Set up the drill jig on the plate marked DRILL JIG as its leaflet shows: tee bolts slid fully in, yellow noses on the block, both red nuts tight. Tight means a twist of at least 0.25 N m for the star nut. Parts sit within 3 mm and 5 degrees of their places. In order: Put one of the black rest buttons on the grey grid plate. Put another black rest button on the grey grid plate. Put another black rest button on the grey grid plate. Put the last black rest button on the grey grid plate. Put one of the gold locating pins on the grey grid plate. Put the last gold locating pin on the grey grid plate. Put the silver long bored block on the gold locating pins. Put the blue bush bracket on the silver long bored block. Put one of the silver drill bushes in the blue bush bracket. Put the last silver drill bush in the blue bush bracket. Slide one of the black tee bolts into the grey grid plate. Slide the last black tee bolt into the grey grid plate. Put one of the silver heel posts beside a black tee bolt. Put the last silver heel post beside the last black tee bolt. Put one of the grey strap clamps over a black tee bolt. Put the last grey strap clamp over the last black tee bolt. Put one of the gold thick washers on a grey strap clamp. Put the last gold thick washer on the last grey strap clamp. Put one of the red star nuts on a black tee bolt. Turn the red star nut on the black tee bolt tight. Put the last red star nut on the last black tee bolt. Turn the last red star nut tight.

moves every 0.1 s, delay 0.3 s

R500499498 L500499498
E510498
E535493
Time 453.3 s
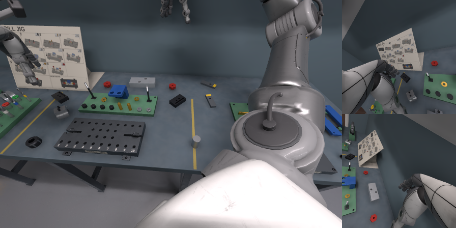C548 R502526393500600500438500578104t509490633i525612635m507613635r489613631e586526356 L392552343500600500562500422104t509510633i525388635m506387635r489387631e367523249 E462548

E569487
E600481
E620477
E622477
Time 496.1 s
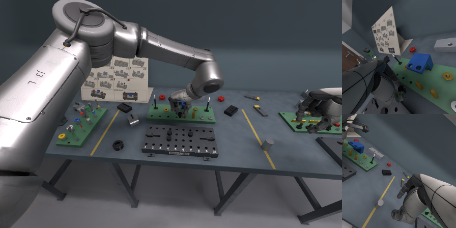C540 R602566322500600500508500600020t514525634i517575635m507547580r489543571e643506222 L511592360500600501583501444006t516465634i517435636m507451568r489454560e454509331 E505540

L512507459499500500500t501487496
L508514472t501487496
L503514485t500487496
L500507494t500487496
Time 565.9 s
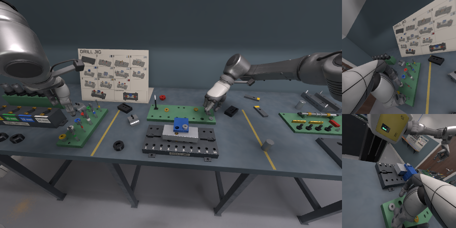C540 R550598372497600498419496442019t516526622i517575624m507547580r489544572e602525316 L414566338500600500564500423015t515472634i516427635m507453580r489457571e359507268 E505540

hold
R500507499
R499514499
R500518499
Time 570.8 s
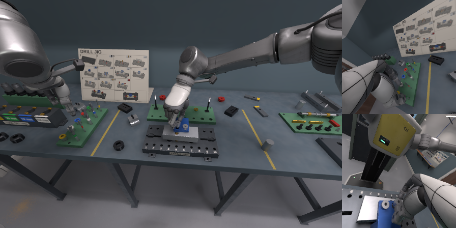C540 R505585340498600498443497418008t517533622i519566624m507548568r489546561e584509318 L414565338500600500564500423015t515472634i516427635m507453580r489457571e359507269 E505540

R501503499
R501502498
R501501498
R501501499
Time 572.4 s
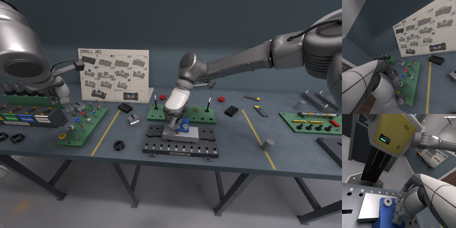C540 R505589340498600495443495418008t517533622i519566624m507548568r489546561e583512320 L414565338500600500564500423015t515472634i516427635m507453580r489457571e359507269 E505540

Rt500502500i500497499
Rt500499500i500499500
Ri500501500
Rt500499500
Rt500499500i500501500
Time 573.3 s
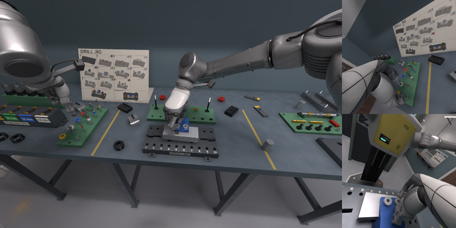C540 R505589341498600496443495418011t517532622i518569624m507548568r489546561e583512320 L414566338500600500564500423015t515472634i516427635m507453580r489457571e359507269 E505540

Ri500504500m500499508r500498507
Ri500499500m500500506r500499505
Ri500499500r500500503
Rr500500502
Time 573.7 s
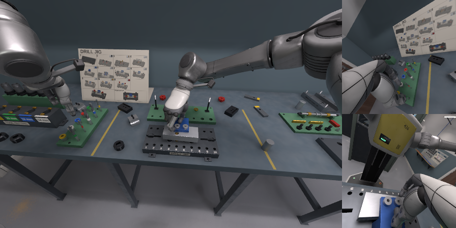C540 R505589341498600496443495418020t516526622i517577623m507547574r489544565e583512320 L414565338500600500564500423015t515472634i516427635m507453580r489457571e359507269 E505540

hold
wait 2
R501494499m500500501
R501483499
R508478497500495500500 L507500503500501500500t500496500i500504500
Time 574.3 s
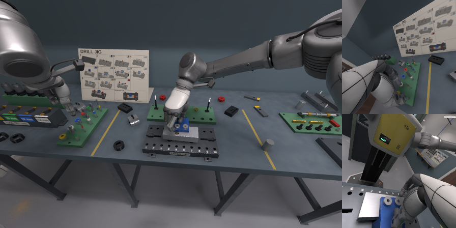C540 R505589341498600496443495418020t516525622i517576623m507547579r489543571e583512320 L414565338500600500564500423015t515472634i516427635m507453580r489457571e359507269 E505540

R520482495500486500500 L518502511501504499500t501495499i501504499
R530489494500477500500 L529505521501506499500t500499500i500501500
R535492494500473500500 L537507527502508498500t500499500i500502500
R535493493500471500500e500495498 L540508529502510497500t500495499i500506499m499500499r500500499
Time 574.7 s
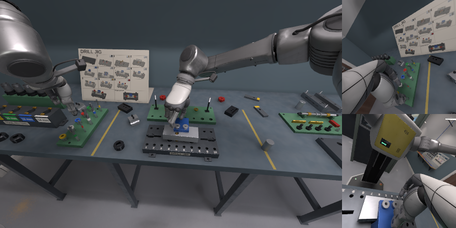C540 R509582340498600496451495413020t516525622i517576623m507547580r489543571e585509318 L417566340501600500562500422011t515469634i516430635m507453580r489457571e361506272 E505540

R534493492500471499500e500493497 L540508529502511497500t500501500i500501500m499500501r499500500
R533493491500471499500e501493496 L540507528502511497500t500501500r499500500
R534493492500471499500 L541507529503510497500m500500501r500500501
R535494492500470499500 L541508530503510497500e526499533
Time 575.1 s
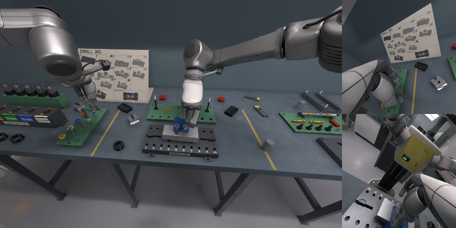C540 R523579337499600496490496401020t516525622i517576623m507547580r489543571e586506316 L433570352503600501552499414006t516466634i517434635m507453579r489457571e370502287 E505540

R535494493501470499500 L541508530502511497500e526501531
R535494492501471499500 L540508530502511496500e525504529
R534493492500471499500 L540507529502510496500
R535493492500471499500e510485487 L541507529502510496500
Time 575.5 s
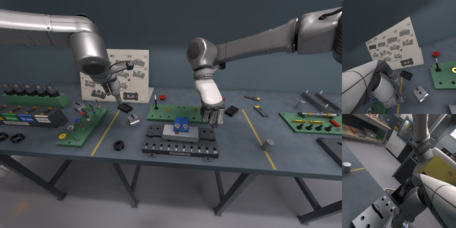C540 R537577335500600497532497405020t516525622i517576623m507547580r489543571e590503313 L450574365507600502538499407010t515468634i517431635m507453580r489457572e381501301 E505540

R535494493500471499500e510480483 L541507530502511496500
R535493492500471499500e510477480 L539505531502511496500
R534493492500471499500e512477477 L535502531502510496500
R534493492500470500500e518484477 L526502529502508497500
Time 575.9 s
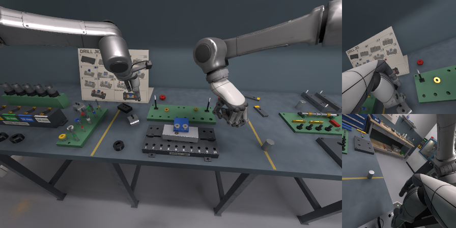C540 R551574332501600498568498427020t516525622i517576623m507547580r489543571e596496306 L467577378512599502523499403010t515468634i517431635m507453580r489457572e392504313 E505540

R534493492500470500500e525491476 L513505526502506498500
R534493492500471500500e528494474 L504506519502504498500
R534494492500471500500 L500503509
R534493492501471499500
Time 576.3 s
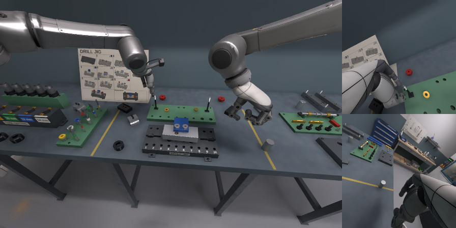C540 R564572329501600499590499457020t516525622i517576623m507547580r489543571e601490299 L478579390516599501512499401010t515468634i517431635m507453580r489457572e399508319 E505540

R534493492501471499500
R534493492500471500500
R535494492500471500500
R534494493500471500500e537514449
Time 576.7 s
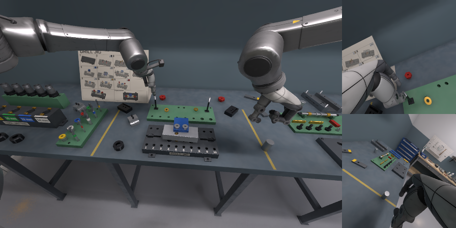C540 R580569327501600500600499503020t516525622i517576623m507547580r489543571e619489281 L478580394517599502510500400010t515468634i517431635m507453580r489457572e400511321 E505540

R534494493500471500500e538522446
R532494492500473500500
R530494492501477500500
R522495494501485499500
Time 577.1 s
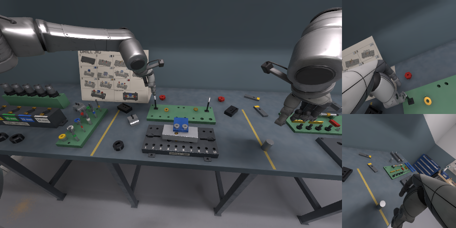C540 R592567324500600500592500540020t516525622i517576623m507547580r489543571e632492265 L478580394517599502510500400010t515468634i517431635m507453580r489457572e400511321 E505540

R510497497500493499500
hold
hold
hold
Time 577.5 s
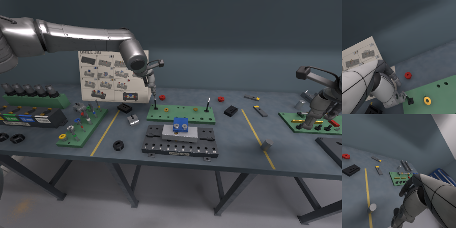C540 R603566322501600500576500565020t516525622i517576623m507547580r489543571e644505244 L478580394517599502510500400010t515468634i517431635m507453580r489457572e399511322 E505540

hold
hold
R498499498 L499499498
hold
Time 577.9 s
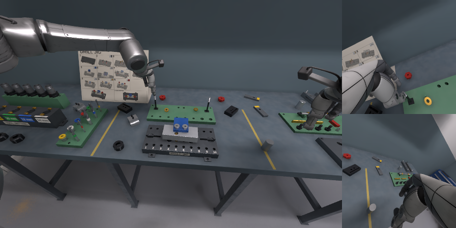C540 R603566322501600500576500565020t516525622i517576623m507547580r489543571e644504244 L478581394517599502510500400010t515468634i517431635m507453580r489457572e400511321 E505540

L499499499
hold
hold
L499508499
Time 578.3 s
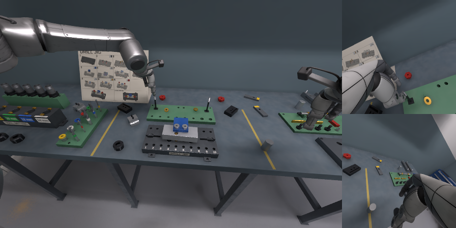C540 R603566322501600500576500565020t516525622i517576623m507547580r489543571e644504244 L478580394517599502510500400010t515468634i517431635m507453580r489457572e400511321 E505540

L498518499500499499500
L498527499
L498531499
L499531499500500500500
L499528499
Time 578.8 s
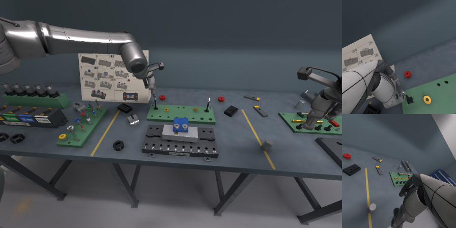C540 R603566322501600500576500565020t516525622i517576623m507547580r489543571e644504244 L478585394518598502511500401010t515468634i517431635m507453580r489457572e399514323 E505540

L499521499
L499515499
hold
L499501499
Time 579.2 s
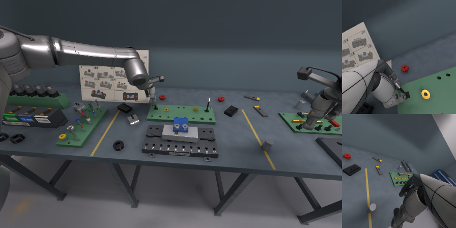C540 R603566322501600500576500565020t516525622i517576623m507547580r489543571e644504244 L477598394518598502511500401010t515468634i517431635m507453580r489457572e400519325 E505540

hold
Lt500497500i500503500
Lt501495500i500504500
Li501504500
Lt501496500i501505500
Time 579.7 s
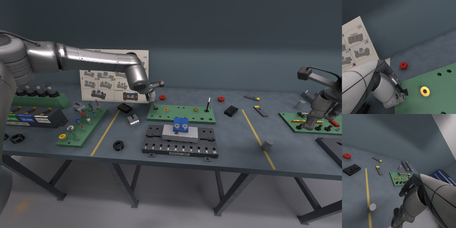C540 R603566322501600500576500565020t516525622i517576623m507547580r489543571e644504244 L477601394518598502511500401010t515468634i517431635m507453580r489457572e401520325 E505540

Lt500497500i500504500
Lt501497500i500505500
Lt500497500i500505500
Lt501496500i501505500
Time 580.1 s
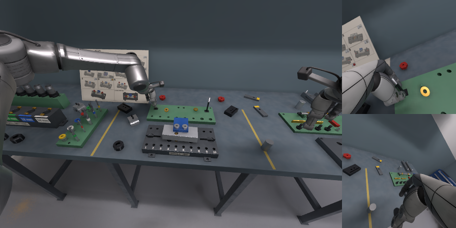C540 R603566322501600500576500565020t516525622i517576623m507547580r489543571e644504244 L477601394518598502511500401002t516463634i518436635m507453580r489457572e401520325 E505540

Lt500499500i500502499r500500499
L500500498t500495498i501506497m500500498r500500498
Lt500493497i501508496m500500496r500500497
Lt501492497r500500497
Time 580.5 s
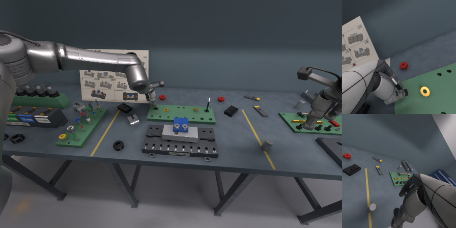C540 R603566322501600500576500565020t516525622i517576623m507547580r489543571e644504244 L477601394518598502511500401000t517461634i517440636m507453580r489457572e401520325 E505540

L499499499t500492498i501507498m500500497r500500497
Lt500492498m500500497r500500497
Lt500493498m500500497r500500497
hold
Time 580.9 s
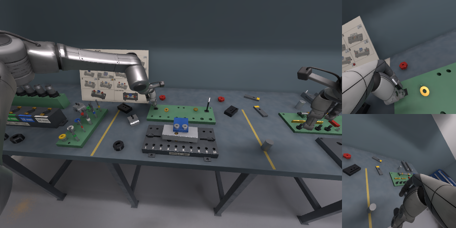C540 R603566322501600500576500565020t516525622i517576623m507547580r489543571e644504244 L478601394518598502511500401000t517460634i518441635m507453577r489457568e401520325 E505540

Lt500493498i501508498m500500497r500499497
hold
Lt500493498m500500497r500499497
L499500500t500493498m500500497r500499498
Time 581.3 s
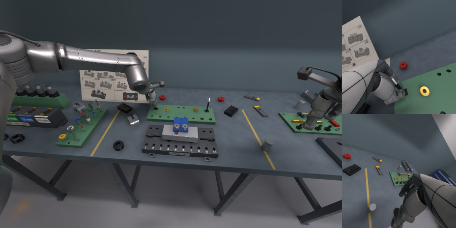C540 R603566322501600500576500565020t516525622i517576623m507547580r489543571e644504244 L478601394518598502511500401000t517460634i517440635m507453574r489456565e401520325 E505540

hold
hold
Lt501492498m500499499r500499499
hold
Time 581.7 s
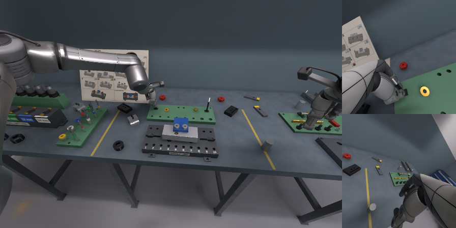C540 R603566322501600500576500565020t516525622i517576623m507547580r489543571e644504244 L477601394518598502511500401000t517461634i517441636m507453570r489455562e401520325 E505540

hold
L499497499
L499493499
L499487499
L498484496
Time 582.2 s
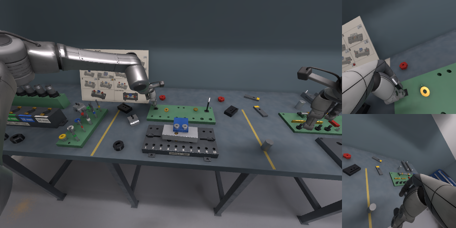C540 R603566322501600500576500565020t516525622i517576623m507547580r489543571e644504244 L477601394518598502511500401000t517461634i517441636m507452569r489454561e401520325 E505540

L494484482500501498500
L490487467499503496500
L486490456499504494500e468492477
L485492451499504492500e465493473
